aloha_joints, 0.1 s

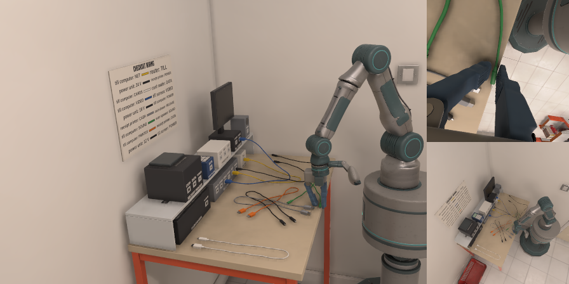R joints -47 19 129 3 34 -52, 290 292 826, -5 -1 -100, -99 -11 6, 15. Torso joints 79. Base. Camera -49 1744 1594, 46 -83 -31, -88 -46 -8
[-0.824, 0.339, 2.259, 0.060, 0.587, -0.910, 0.16, 0.079, 0.000, 0.000, 0.000]

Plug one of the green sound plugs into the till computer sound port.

[-0.825, 0.343, 2.258, 0.065, 0.584, -0.916, 0.17, 0.079, 0.000, 0.000, 0.000]
